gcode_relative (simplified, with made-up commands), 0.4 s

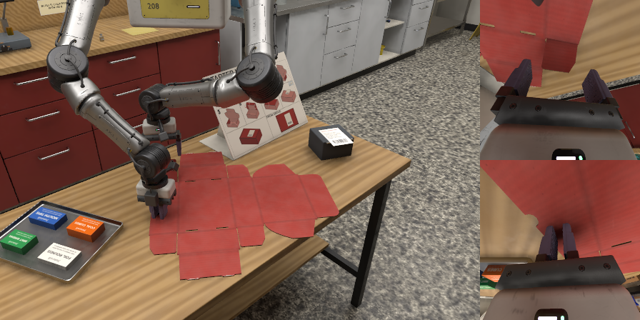R 471 2 15, 0 0 -100, 8 100 0, 13. L 289 -25 106, 5 4 -100, 21 -98 -3, 88. Base. Camera 1319 316 740, -84 -8 -53, -10 100 0

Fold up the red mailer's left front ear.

T2 G91 G1 X0.2 Y0.8 Z1.3 A-1.4 B1.9 C0.3 S88.3
